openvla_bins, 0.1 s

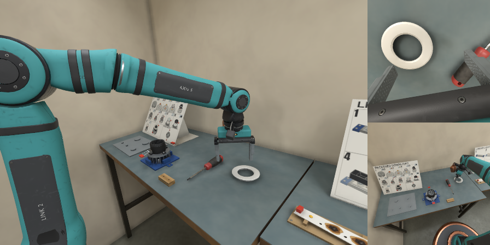R 191 132 659, 11 93 34, -98 6 17, 110. Camera 399, -11 -95 -28

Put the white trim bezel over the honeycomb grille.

132 133 127 125 127 128 255
